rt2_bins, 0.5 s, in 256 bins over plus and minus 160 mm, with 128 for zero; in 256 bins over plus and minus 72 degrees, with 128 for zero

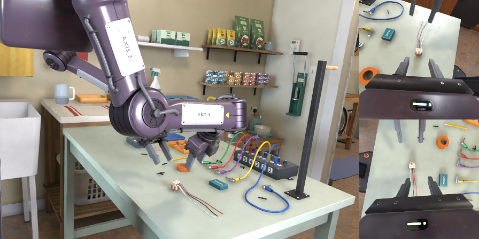R 480 -28 120, 8 50 -86, 94 24 23, 46. L 436 101 91, 21 -69 -69, -95 -30 1, 52. Base. Camera -64 -783 448, 52 83 -20, 85 -51 8

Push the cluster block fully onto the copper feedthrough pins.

0 128 128 128 128 128 128 147 127 128 128 128 128 128 135 128 128 128
